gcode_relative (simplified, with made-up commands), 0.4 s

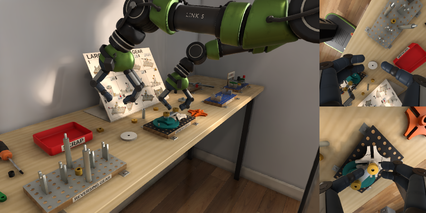R 424 -31 860, 0 0 -100, -69 -73 0, 34, tips 0 -26 130, 12 25 131, -12 25 131. L 404 290 981, 0 0 -100, 87 50 0, 33, tips 0 26 130, 12 -24 131, -12 -24 131. Base. Camera -19 660 1177, 57 -75 -35, -79 -61 2

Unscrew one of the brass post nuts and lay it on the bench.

T1 G91 G1 X0.3 Y0.2 Z-2.8 A0.0 B-0.2 C0.0 S28.9
T1 M100 (thumb) 0.0 3.4 -1.2
T1 M100 (index) 0.0 -2.1 -0.7
T1 M100 (middle) 0.0 -2.1 -0.7
T2 G91 G1 X0.0 Y0.0 Z0.0 A0.0 B0.0 C0.0 S33.3
